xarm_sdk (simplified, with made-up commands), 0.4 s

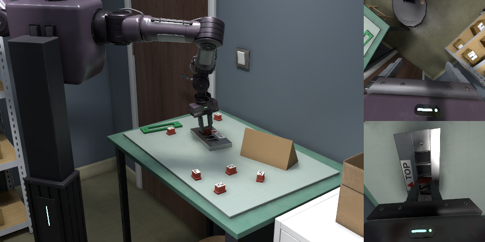R 349 -450 59, 8 -9 -99, -64 76 -12, 27. L 365 253 408, 0 0 -100, 0 100 0, 110. Base. Camera -1292 -891 797, 88 29 -38, 31 -95 -2
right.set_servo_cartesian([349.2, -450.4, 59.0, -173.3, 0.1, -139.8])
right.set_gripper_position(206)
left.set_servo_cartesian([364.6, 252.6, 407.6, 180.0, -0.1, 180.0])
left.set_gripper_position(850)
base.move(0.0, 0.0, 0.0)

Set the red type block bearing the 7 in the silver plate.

right.set_servo_cartesian([347.9, -448.7, 55.1, -173.2, 0.1, -139.8])
right.set_gripper_position(2)
left.set_servo_cartesian([364.3, 252.7, 407.7, 180.0, -0.1, 180.0])
base.move(0.0, -0.1, 0.0)
